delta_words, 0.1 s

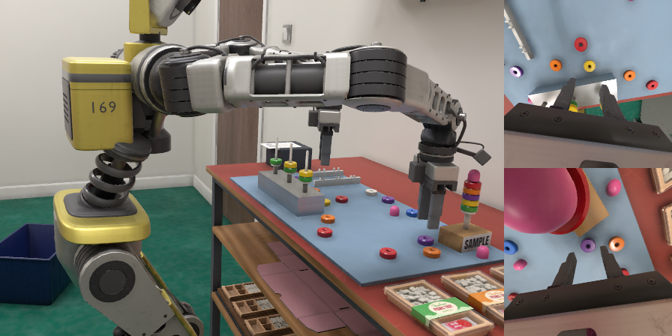R 365 323 911, 0 100 0, 3 0 -100, 44. L 185 259 1139, -1 100 0, -6 0 -100, 44. Base. Camera 386, 1 25 97, 100 -4 0

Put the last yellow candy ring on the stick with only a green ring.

R right 0 tipaway 0 L right 5 down 32 near 3 tipaway 0 B500500500
